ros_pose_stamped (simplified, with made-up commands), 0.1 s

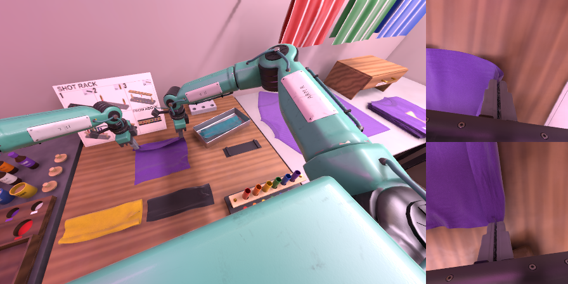R 638 -42 886, -1 6 -100, 100 -2 -1, 2. L 649 176 877, 1 -7 -100, 100 -2 1, 2. Base. Camera 129 -26 1417, 60 -22 -77, -35 -94 0
right_pose: {position: {x: 0.6383, y: -0.0421, z: 0.8860}, orientation: {x: -0.713, y: -0.700, z: -0.018, w: 0.026}}
right_gripper: {position: 0.0017}
left_pose: {position: {x: 0.6487, y: 0.1760, z: 0.8767}, orientation: {x: 0.713, y: 0.700, z: -0.024, w: 0.028}}
left_gripper: {position: 0.0021}
base: {forward: 0.0000, left: 0.0000, turn_left: 0.000}

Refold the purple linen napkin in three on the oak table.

right_pose: {position: {x: 0.6254, y: -0.0418, z: 0.8831}, orientation: {x: -0.713, y: -0.700, z: -0.017, w: 0.026}}
right_gripper: {position: 0.0032}
left_pose: {position: {x: 0.6379, y: 0.1765, z: 0.8757}, orientation: {x: 0.713, y: 0.700, z: -0.024, w: 0.028}}
left_gripper: {position: 0.0035}
